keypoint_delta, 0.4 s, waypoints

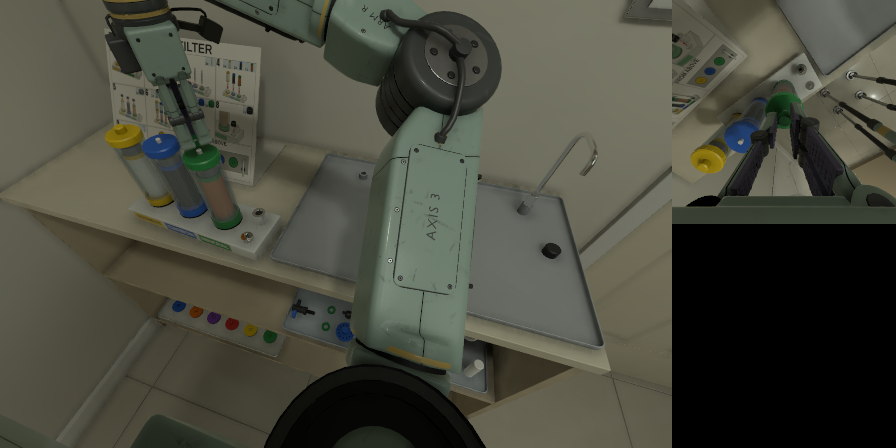R -224 244 401, 0 100 0, 55 0 -84, 15. Base. Head 18 49. Camera 1328, 0 75 66, 100 0 0

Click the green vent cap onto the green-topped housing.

R500512500504500494496500506 B499500500 E500500
